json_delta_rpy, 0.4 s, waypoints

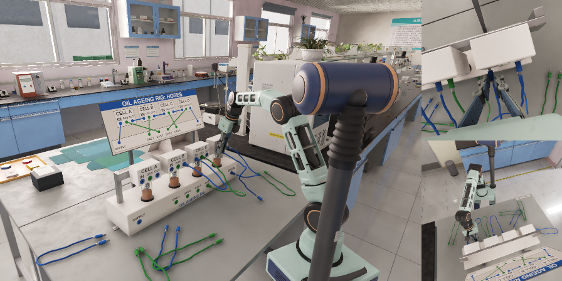R 642 42 224, 28 11 -95, 36 -93 0, 12. Base. Camera -441 663 727, 83 -43 -34, -45 -89 2

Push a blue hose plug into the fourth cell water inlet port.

{"arm": {"position": {"x": 21.4, "y": 10.3, "z": 1.0}, "rotation": {"roll": 1.2, "pitch": -2.8, "yaw": -0.1}, "grip": 0.00}, "base": {"forward": -0.1, "left": 0.0, "turn_left": 0.0}}
